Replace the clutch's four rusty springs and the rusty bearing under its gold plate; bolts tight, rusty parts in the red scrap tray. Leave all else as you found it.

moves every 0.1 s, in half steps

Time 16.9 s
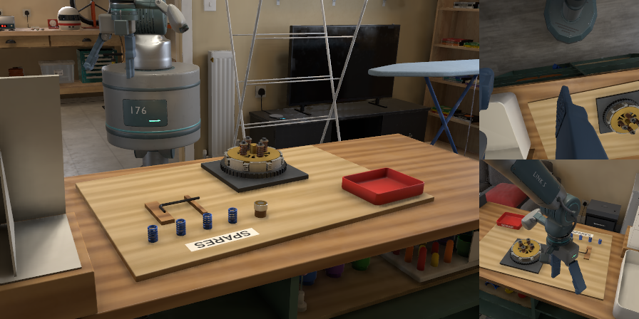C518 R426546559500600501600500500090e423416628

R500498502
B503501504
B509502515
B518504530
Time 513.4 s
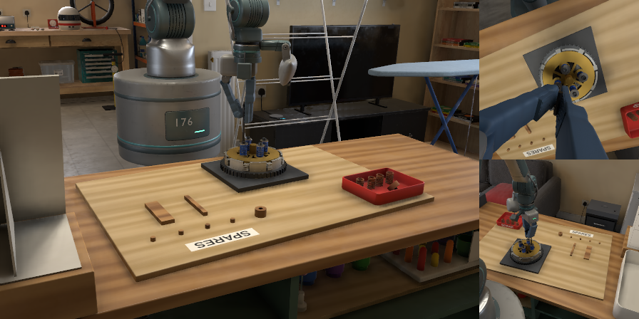C518 R502567529499600500599501484003e474426578

R496498501498456498500
R494498501498436498500
R496498500498438500500
R496492500498456500500
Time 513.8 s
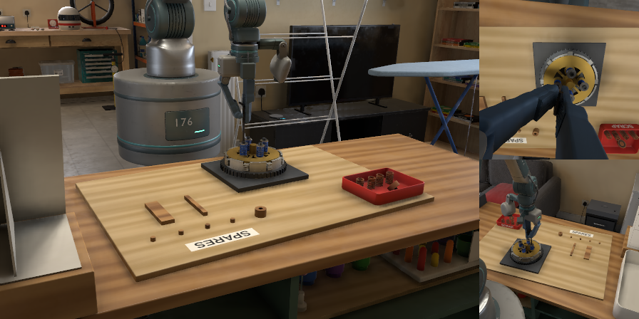C518 R501567529500600499597500526003e474426578

R498486500500468500500
R496484499500448500500
R494490498498418499500
R492496498500402500500
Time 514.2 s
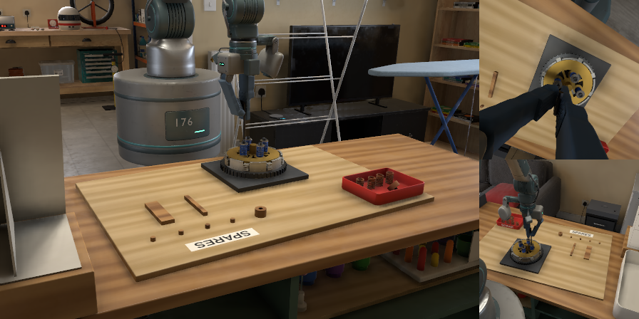C518 R501566528501600499574500567003e472425579

R492498497499402502500
R494500497499418501500
R497498499500442500500
R500498500500470500500
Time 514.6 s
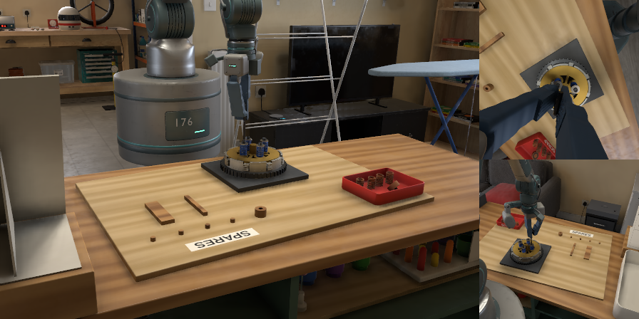C518 R500566527502600500529500596003e472425578

hold
R499498502500498500500
hold
hold
R498500501
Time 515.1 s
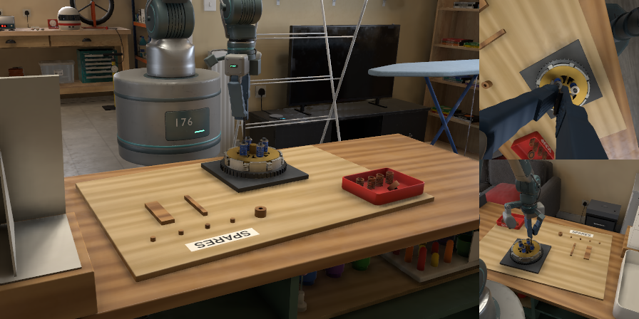C518 R500566527501600500527500596003e472425578

R496502501
R497506503
R499508502
R499506502
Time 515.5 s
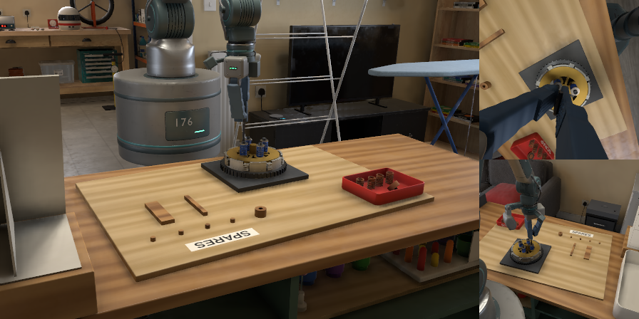C518 R499567527502600500527500596003e472425577

hold
hold
R501500504500528500500
R502500506500560500500
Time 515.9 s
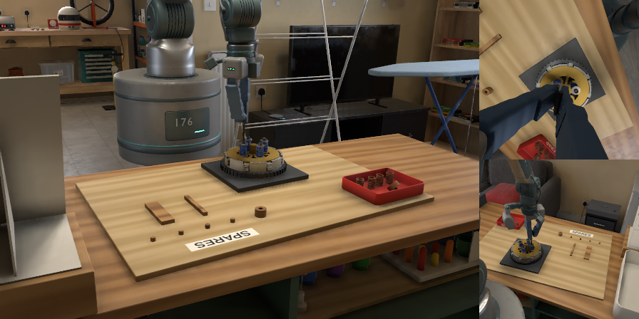C518 R500568528501600499541500591003e472426577

R502500506500584500500
R503498505500598500500
R504498505500598500500
R504498504499588499500
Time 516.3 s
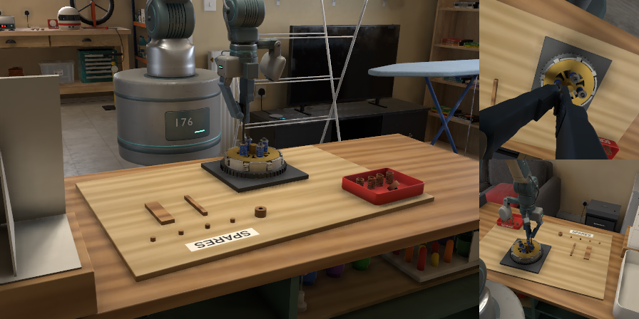C518 R501568529500600499590500544003e473425578

R503498502498570499500
R502498501500554500500
R500498500500548500500
R500498500498546500500
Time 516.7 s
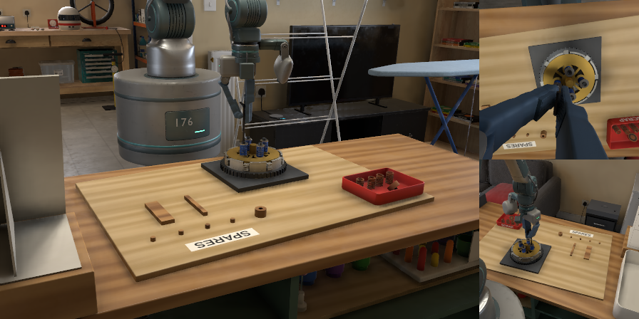C518 R502568529500600499600500504004e474426578

R500498500498546500500
R498498500500546500500
R498498500500544500500
R498498498498538502500
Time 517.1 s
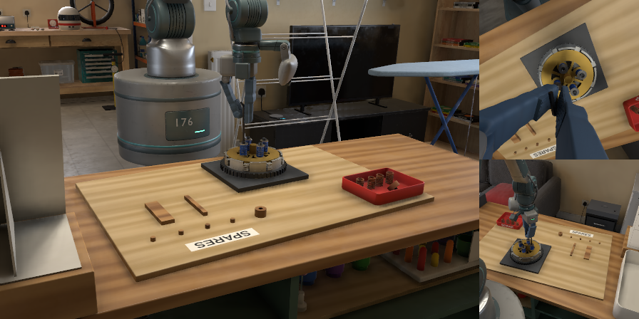C518 R503568528500600499596499472004e474426578

R498498500499524502500
hold
hold
R496498499500526500500
